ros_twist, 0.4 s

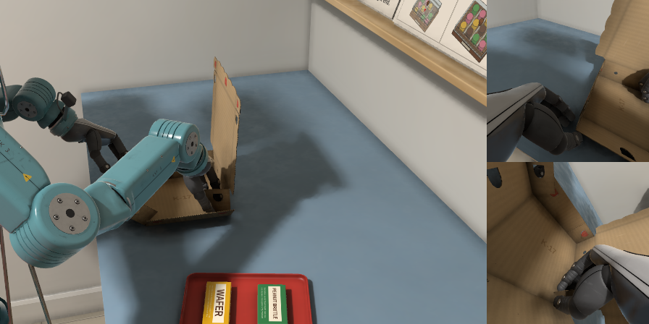R 505 -73 815, 27 -11 -96, 36 93 0, 6, tips 14 26 123, 20 46 122, 4 50 124. L 342 84 828, 30 -65 -70, -72 -63 29, 21, tips 15 -29 124, 21 -65 125, 4 -65 125. Base. Camera 291 -1071 1475, 24 84 -48, 96 -27 0

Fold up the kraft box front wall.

right_twist: {linear: {x: 0.000, y: 0.000, z: 0.000}, angular: {x: 0.00, y: 0.00, z: 0.00}}
right_gripper: {position: 0.009}
right_thumb: {thumb_x: 0.000, thumb_y: 0.000, thumb_z: 0.000}
right_index: {index_x: 0.000, index_y: 0.000, index_z: 0.000}
right_middle: {middle_x: 0.000, middle_y: 0.000, middle_z: 0.000}
left_twist: {linear: {x: 0.012, y: -0.002, z: 0.004}, angular: {x: -0.01, y: 0.02, z: 0.00}}
left_gripper: {position: 0.021}
left_thumb: {thumb_x: 0.000, thumb_y: 0.000, thumb_z: 0.000}
left_index: {index_x: 0.000, index_y: 0.000, index_z: 0.000}
left_middle: {middle_x: 0.000, middle_y: 0.000, middle_z: 0.000}
cmd_vel: {linear: {x: 0.000, y: 0.000}, angular: {z: 0.000}}
